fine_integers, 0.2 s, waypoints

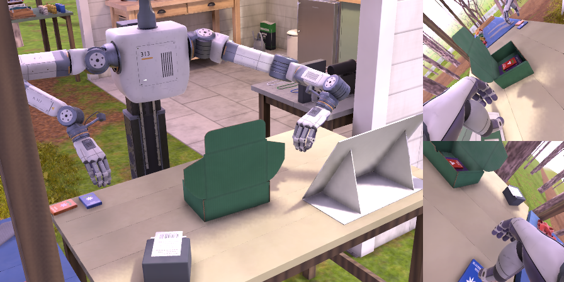R 401 -336 108, 0 0 -100, 96 28 0, 74, tips 15 2 124, 21 91 126, 4 92 126, -13 92 121, -27 93 108. L 635 321 154, 3 -14 -99, -16 98 -14, 36, tips 15 -22 124, 21 -72 125, 4 -73 125, -13 -73 122, -27 -75 109. Base. Camera 1935 -630 880, -83 39 -40, 44 90 -5
40080,-33602,10764,18781,25132,8,7430,1526,223,12436,2102,9122,12555,447,9183,12551,-1252,9190,12123,-2732,9339,10767,63525,32144,15449,-2571,31095,-2213,3576,1477,-2154,12431,2102,-7186,12538,354,-7276,12543,-1280,-7286,12188,-2739,-7451,10942,0,0,0

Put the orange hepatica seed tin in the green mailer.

37778,-39606,9370,19325,24818,12,7419,1522,250,12438,2097,9095,12545,450,9124,12553,-1247,9134,12107,-2727,9357,10770,63535,32163,15429,-2568,31102,-2196,3520,1423,-2122,12432,2112,-7128,12554,356,-7281,12539,-1282,-7281,12191,-2735,-7467,10942,-4,-11,2
